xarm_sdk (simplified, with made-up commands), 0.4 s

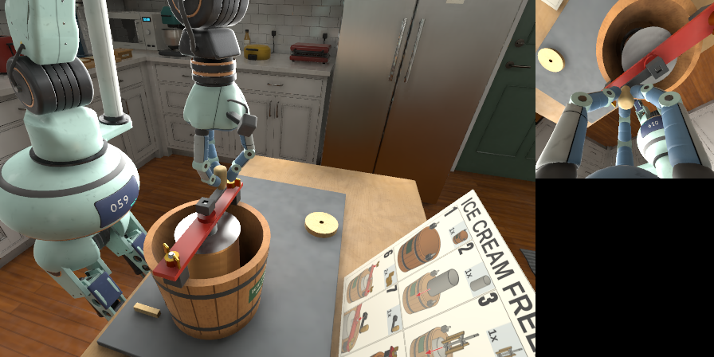R 433 -114 257, 0 0 -100, -94 -34 0, 16, tips 0 -14 146, 15 9 146, -14 8 147. Base. Camera 616 -480 499, -23 82 -53, 96 28 2
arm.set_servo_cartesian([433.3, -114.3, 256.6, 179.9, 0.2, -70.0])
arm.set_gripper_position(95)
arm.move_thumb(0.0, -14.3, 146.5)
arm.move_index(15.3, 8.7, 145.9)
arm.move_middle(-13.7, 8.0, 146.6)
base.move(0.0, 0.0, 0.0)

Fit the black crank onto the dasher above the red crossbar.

arm.set_servo_cartesian([434.2, -114.7, 250.9, 179.9, 0.1, -70.0])
arm.set_gripper_position(6)
arm.move_thumb(0.0, -1.4, 140.4)
arm.move_index(-0.6, -0.9, 136.1)
arm.move_middle(3.3, -2.7, 136.6)
